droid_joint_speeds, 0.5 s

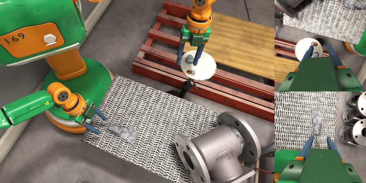R joints 63 6 -116 103 31 -63 74, 287 63 341, 30 29 -91, 71 -71 1, 47. L joints 33 120 -71 105 122 -44 -50, 227 431 475, 21 -9 -97, -42 -91 -1, 49. Torso joints 375. Camera 513 120 1036, -39 16 -90, 38 92 0

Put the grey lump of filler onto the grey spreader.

[-0.14, -0.18, -0.01, -0.32, -0.03, 0.09, -0.04, 0.41, 0.42, -0.31, -0.52, -0.92, 0.37, -0.45, -1.45, 0.39, 0.000]
